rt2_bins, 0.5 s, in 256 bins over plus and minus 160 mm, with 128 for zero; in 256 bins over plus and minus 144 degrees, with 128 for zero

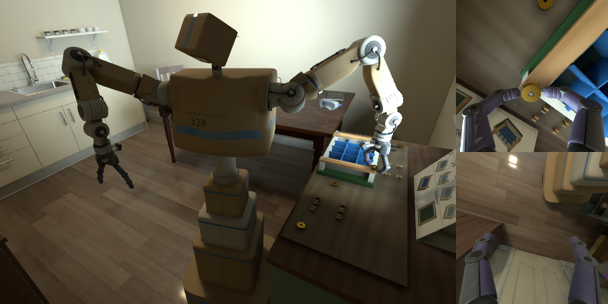R 295 -367 148, 0 0 -100, 0 100 0, 126, tips 0 -74 146, 0 74 147. L -96 636 97, 0 0 -100, -89 -46 0, 36, tips 0 27 130, 0 -26 130. Base. Camera 910 327 713, -82 -28 -49, -29 96 -6

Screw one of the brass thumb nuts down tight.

0 128 128 128 128 128 128 0 128 128 128 128 128 128 128 128 128 128 128 128 204 128 124 127 128 134 126 128 128 128
